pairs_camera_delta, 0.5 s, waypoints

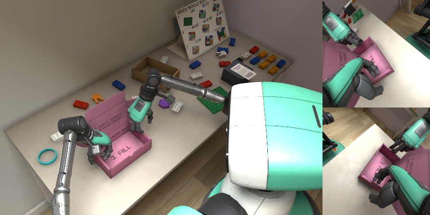R -66 72 1094, 12 54 84, -69 65 -32, 35, tips 15 22 124, 24 72 125, 6 72 125, -10 40 66, -22 39 59. L -226 184 977, -23 79 57, -68 29 -67, 34, tips 15 -22 124, 24 -71 125, 6 -72 125, -10 -40 67, -21 -39 59. Base. Camera 945, 5 -69 -73

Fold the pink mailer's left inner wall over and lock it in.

R: position x=+4 y=-2 z=+5 rotation rx=+0.9 ry=+1.1 rz=-0.3 grip=+1 thumb thumb_x=+0 thumb_y=-1 thumb_z=+0 index index_x=+0 index_y=+0 index_z=+0 middle middle_x=+0 middle_y=+0 middle_z=+0 ring ring_x=+0 ring_y=-1 ring_z=+1 little little_x=+0 little_y=+0 little_z=+0 | L: position x=-5 y=+4 z=-1 rotation rx=-0.9 ry=-1.2 rz=+0.3 grip=+1 thumb thumb_x=+0 thumb_y=+1 thumb_z=+0 index index_x=+0 index_y=-1 index_z=+0 middle middle_x=+0 middle_y=-1 middle_z=+0 ring ring_x=+0 ring_y=+0 ring_z=+0 little little_x=+1 little_y=+0 little_z=+0 | base forward=+0 left=+0 turn_left=+0.0
